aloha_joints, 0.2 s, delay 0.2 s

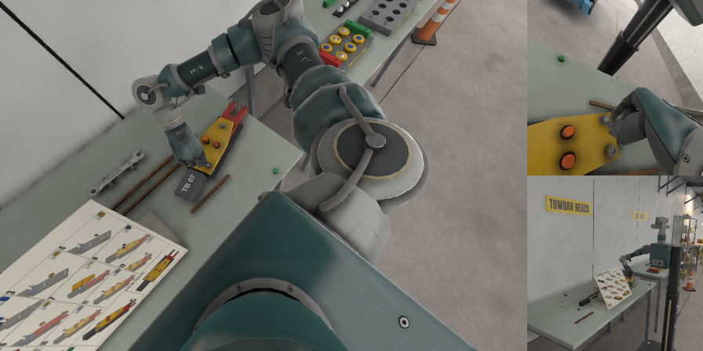R joints 80 41 -102 93 -64 85 67, 413 -121 91, -1 0 -100, -94 33 1, 0, tips 16 37 122, 16 58 124, 6 43 73, -10 40 64, -21 39 58. Torso joints 792. Base. Head -49 69. Camera 90 -47 637, 23 -27 -93, -76 -65 0
[1.388, 0.713, -1.780, 1.626, -1.111, 1.490, 1.162, 0.00, 0.016, 0.037, 0.122, 0.016, 0.058, 0.124, 0.006, 0.043, 0.073, -0.010, 0.040, 0.064, -0.021, 0.039, 0.058, 0.792, 0.000, 0.000, 0.000, -0.859, 1.200]

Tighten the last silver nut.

[1.404, 0.533, -1.778, 1.401, -1.141, 1.656, 0.918, 0.14, 0.015, 0.027, 0.125, 0.015, 0.067, 0.126, 0.006, 0.043, 0.074, -0.010, 0.040, 0.066, -0.021, 0.039, 0.059, 0.793, 0.000, 0.000, 0.000, -0.858, 1.200]
